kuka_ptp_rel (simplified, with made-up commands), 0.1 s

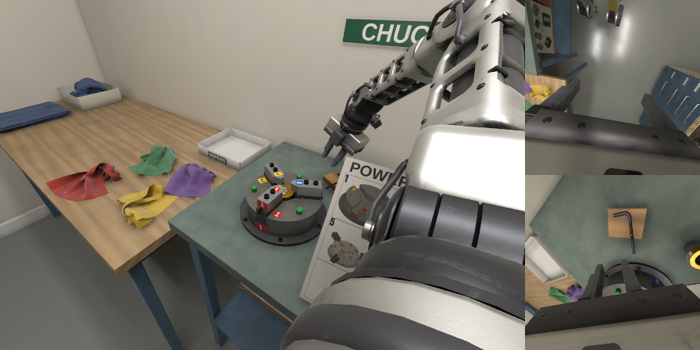R joints -9 116 -48 73 -17 39 46, 307 -686 976, 33 -4 -94, -90 27 -33, 31. L joints 154 38 -118 95 138 -103 50, 357 188 1307, 0 0 -100, 0 100 0, 110. Torso joints 468. Base. Head -53 36. Camera 93 -70 1358, 49 -65 -58, -79 -61 0

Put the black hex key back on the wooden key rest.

R: PTP_REL {A1 -8.20, A2 -1.61, A3 7.19, A4 -4.61, A5 -4.09, A6 4.41, A7 3.20}
L: PTP_REL {A1 0.01, A2 0.02, A3 0.00, A4 -0.06, A5 0.00, A6 -0.06, A7 -0.04}
